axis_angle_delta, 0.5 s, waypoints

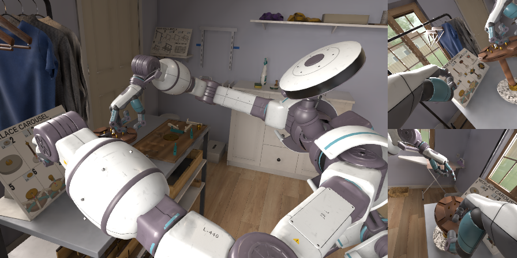R 763 -75 1072, -20 20 -96, 84 54 -6, 13, tips 25 34 134, 26 79 135, 9 56 78. L 912 202 1064, 24 -23 -94, -66 67 -33, 0, tips 45 -96 117, 40 -136 150, 7 -49 81. Base. Camera 539 864 1469, 0 -93 -37, -100 -1 4

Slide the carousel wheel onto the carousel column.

right position: 0.0 0.0 -0.2; rotation: 0.38 -0.71 -0.59 0.1; gripper: 0.0; thumb: 0.0 1.3 -0.5; index: 0.2 -1.3 -0.6; middle: 0.0 0.0 0.0
left position: 0.0 0.0 0.0; thumb: 0.0 0.0 0.0; index: 0.0 0.0 0.0; middle: 0.0 0.0 0.0
base: 0.0 0.0 0.0
